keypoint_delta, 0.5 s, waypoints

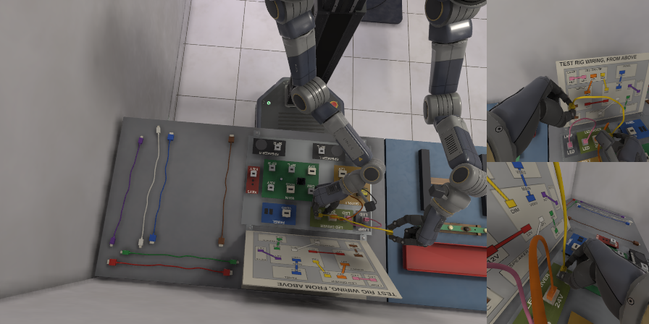R 267 1149 106, -8 89 -45, -99 -11 -3, 3, tips 17 33 124, 16 56 125, 7 45 63, -10 43 56, -22 42 51. L 423 953 35, -59 81 -2, -3 0 100, 3, tips 16 -34 124, 16 -58 126, 7 -46 62, -10 -43 56, -22 -42 51. Base. Camera 1206, 1 97 24, 100 -1 0

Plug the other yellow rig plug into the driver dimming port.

R499494499496499501505500501t500513496i502486495m500500500r500500500l500500500 L500500500501501495500501504t501491497i501510496m500500500r500500500l500500500 B500500500
